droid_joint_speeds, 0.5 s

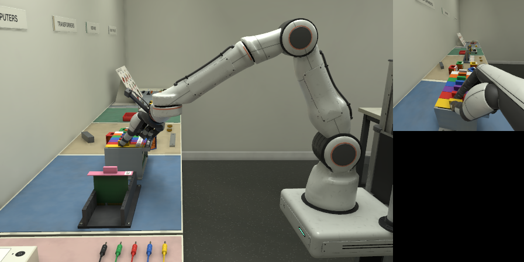R joints 6 19 105 -90 54 141, 721 -233 137, 60 -20 -77, -15 -98 13, 0, tips 25 55 176, 23 80 179, 9 64 89, -14 61 79, -31 60 72. Torso joints 374. Camera 566 961 492, -8 -96 -26, -100 8 2

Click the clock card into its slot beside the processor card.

[0.00, -0.08, -0.04, 0.09, 0.04, -0.15, 1.00, 0.000, 0.000, 0.000, 0.000, 0.000, 0.000, 0.000, 0.000, 0.000, 0.000, 0.000, 0.000, 0.000, 0.000, 0.000, 0.001]
